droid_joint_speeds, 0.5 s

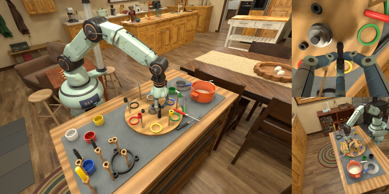R joints -23 45 71 -3 58 32, 559 245 113, 1 1 -100, 99 -12 1, 12, tips 0 -14 146, 12 7 146, -12 7 146. Torso joints 284. Base. Camera 973 -177 639, -62 49 -61, 65 75 -6

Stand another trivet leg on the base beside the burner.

[0.02, -0.19, -0.01, 0.01, 0.19, -0.03, 0.80, 0.000, -0.016, 0.001, 0.014, 0.006, 0.001, -0.014, 0.010, 0.001, 0.000, 0.000, 0.000, 0.000]
